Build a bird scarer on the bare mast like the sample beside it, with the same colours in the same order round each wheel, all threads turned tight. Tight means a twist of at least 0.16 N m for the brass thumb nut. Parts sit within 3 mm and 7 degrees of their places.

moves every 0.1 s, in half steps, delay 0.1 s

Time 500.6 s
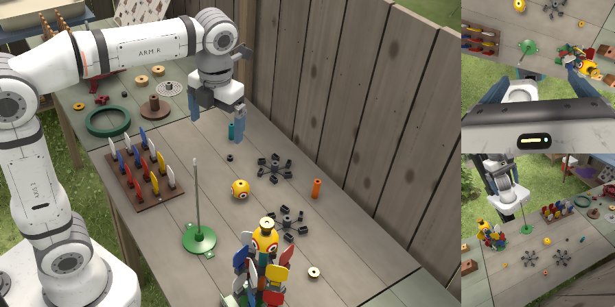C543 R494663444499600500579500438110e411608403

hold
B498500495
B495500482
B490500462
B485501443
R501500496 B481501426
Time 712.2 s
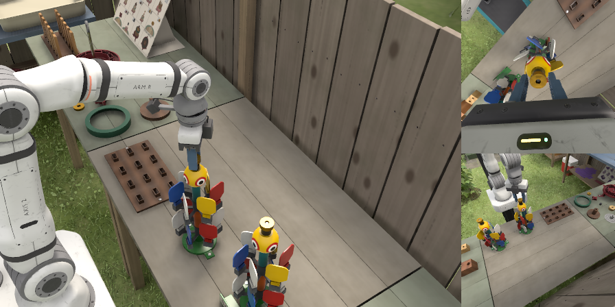C543 R480695452499600499509501600037e412608396

R500500500500428500500
R500500500500454500500
R500500500500480500500
hold
R500500500500500500500
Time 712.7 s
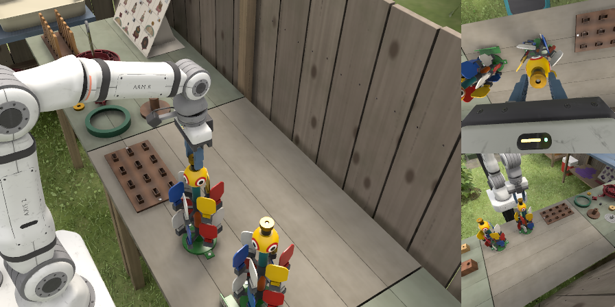C543 R480695452500600499454500589037e412608396

R500500500500500500463
hold
hold
hold
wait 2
R500498500500512500500
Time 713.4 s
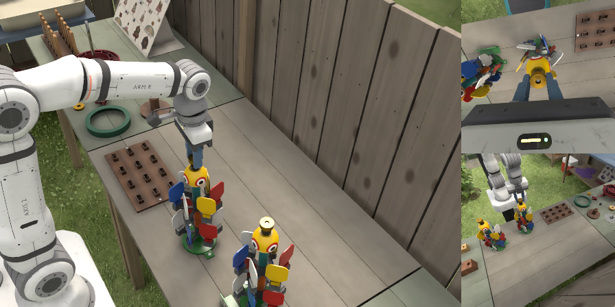C543 R480695452500600499454500589028e412608396

R500498500500532500500
R500500500500558500500
R500500500500584500500
R500500500500600500500
R500500500500606500500
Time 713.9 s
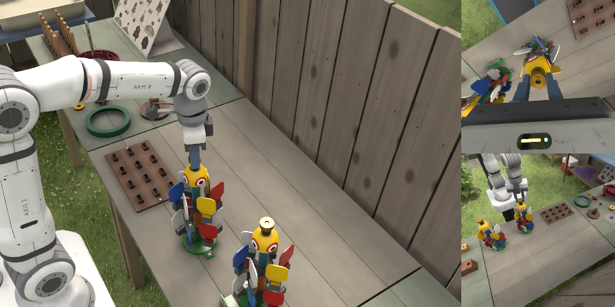C543 R480695452499600499484501599028e412608396

R500500500500606500500
R500500500500606500500
R500500500500606500500
R500500500500606500500
R500500500500606500500
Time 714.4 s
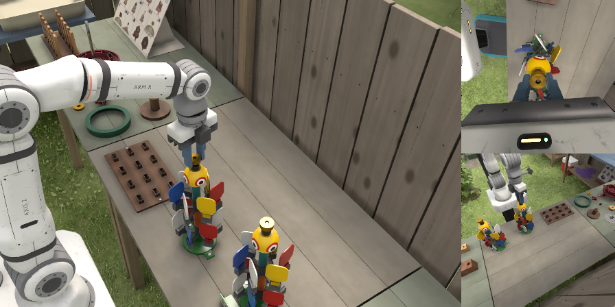C543 R480695452499600499578501562028e412608396

R500500500500606500500
R500500500500606500500
R500500500500606500500
R500500500500606500500
R500500500500606500500
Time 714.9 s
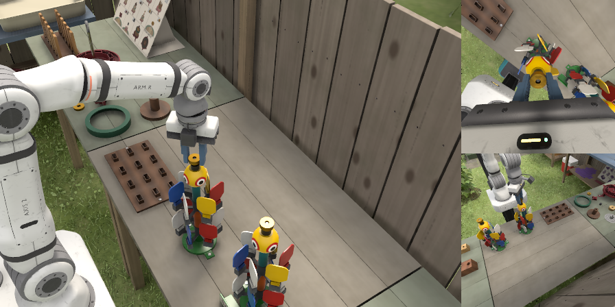C543 R480695452499600500595501470028e412608396

R500500500500606500500
R500500500500606500500
R500500500500606500500
R500500500500606500500
R500500500500606500500
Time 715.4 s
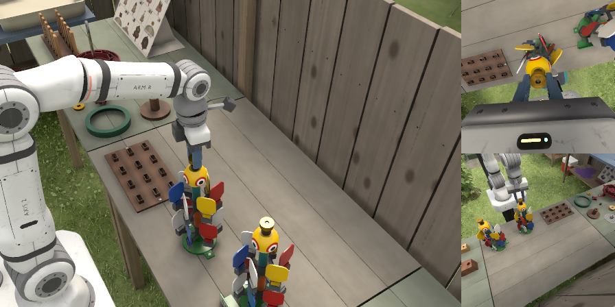C543 R481695452500600500528500404028e412608396

R500500500500606500500
R500500500500606500500
R500500500500606500500
R500500500500606500500
R500500500500606500500
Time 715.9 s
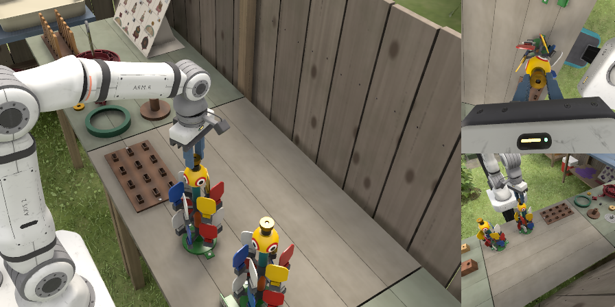C543 R481695452500600500437499423028e412608396

R500500500500606500500
R500500500500606500500
R500500500500606500500
R500500500500606500500
R500500500500594500500
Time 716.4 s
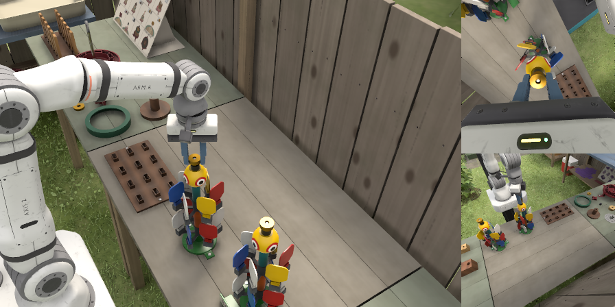C543 R480695452500600499400500499028e412608396

R500500500500572500500
R500500500500546500500
R500500500500522500500
hold
hold
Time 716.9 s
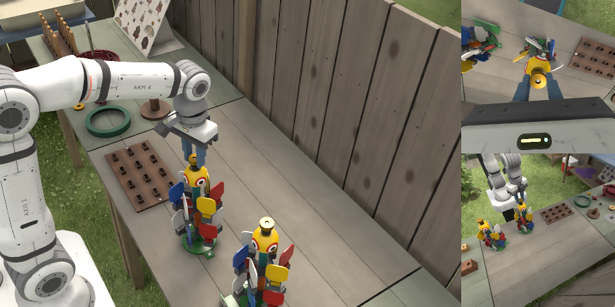C543 R480695452500600499421500561028e412608396

R500500500500498500510
R500500500500500500509
R500500500500500500500
hold
R500498500500496500500
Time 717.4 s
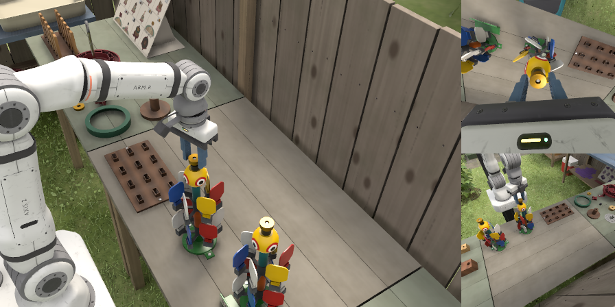C543 R480695452500600499421500561037e412608396

R500498500500478500500
R500500500500456500500
R500500500500428500500
R500500500500406500500
R500500500500396500500
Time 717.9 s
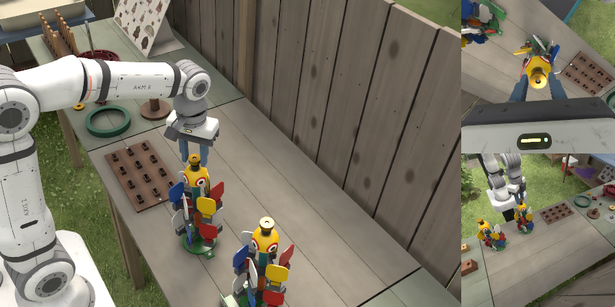C543 R481695452500600499403500525037e412608396

R500500500500394500500
R500500500500394500500
R498498500500394500500
R498498500500394500500
R500500500500394500500
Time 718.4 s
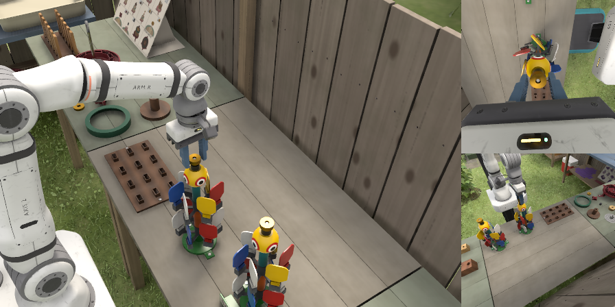C543 R480695452500600500425500434037e412608396

R500502500500394500500
R500500500500394500500
R500498500500394500500
R500500498498394500500
R500500500498394500500
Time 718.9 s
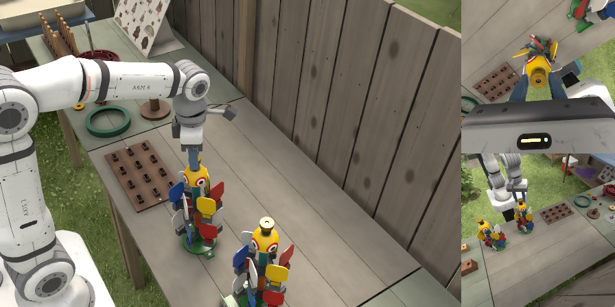C543 R480695452500600500513500401037e412608395

R500500500500396500500
R500500500500396500500
R500500500500394500500
R500500500500394500500
R500500500500394500500
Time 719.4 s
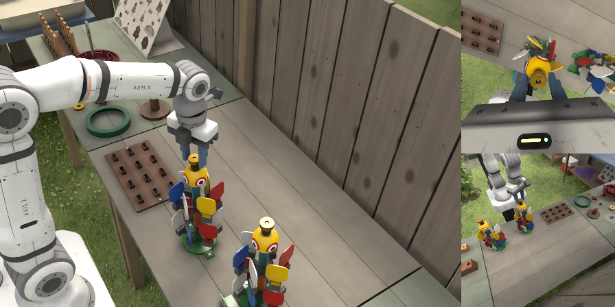C543 R480695452500600500589500454037e412608396

R500500500498394500500
R500498500498394500500
R500498500500394500500
R500500500500394500500
R500500500500394500500
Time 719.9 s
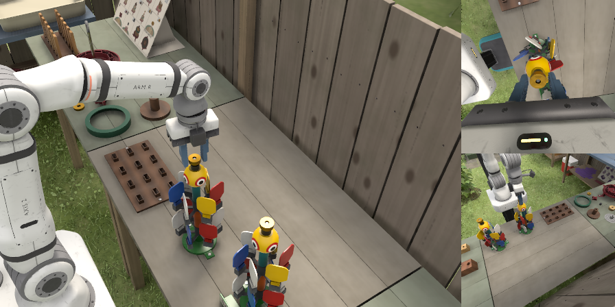C543 R480695452500600500588501548037e412608396

R500500500500394500500
R500500500500394500500
R500500500500394500500
R500500500500394500500
R500500500500398500500
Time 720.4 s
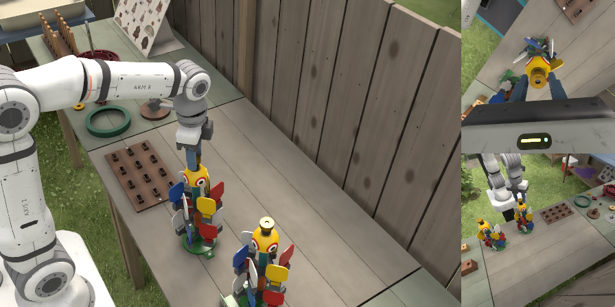C543 R480695452500600499509501600037e412608396

R500498498500416500500
R500498500500440500500
R500500500500468500500
hold
R500500500500498500500
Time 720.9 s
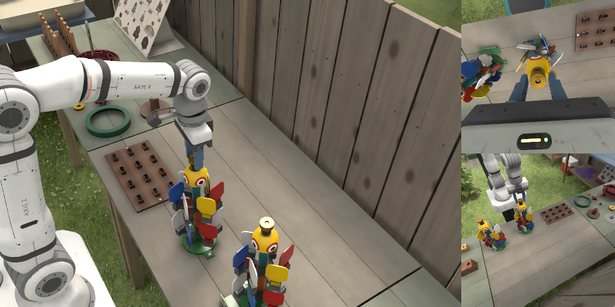C543 R480695452500600499454500589037e412608396

R500500500500500500463
hold
hold
hold
R500498500500504500500
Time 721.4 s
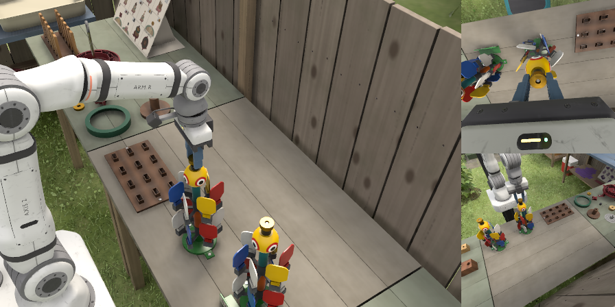C543 R481695452500600499454501589029e412608396

R500498500500522500500
R500498500500546500500
R500500500500576500500
R500500500500598500500
R500500500500606500500
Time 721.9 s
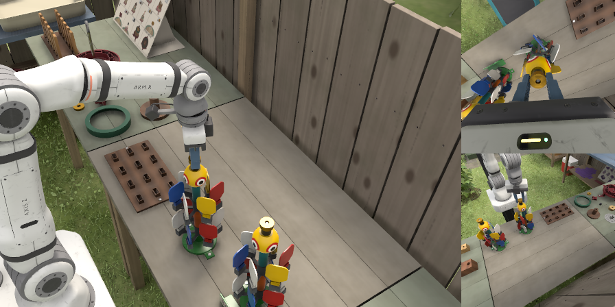C543 R481695452500600499485501599029e412608396

R500500500500608500500
R500500500500610498500
R500500500500610498500
R500500500500610500500
R500500500502610500500
